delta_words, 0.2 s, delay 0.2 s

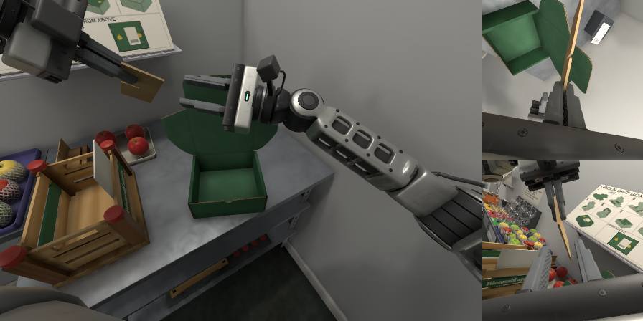R -94 153 324, -98 -11 14, 18 -63 76, 33. L -189 118 318, 50 72 48, 17 -63 76, 2. Base. Head 13 46. Camera 498, 0 72 70, 100 0 0

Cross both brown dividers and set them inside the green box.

R left 44 up 5 away 6 L right 0 tipaway 0 close 2 B500500500
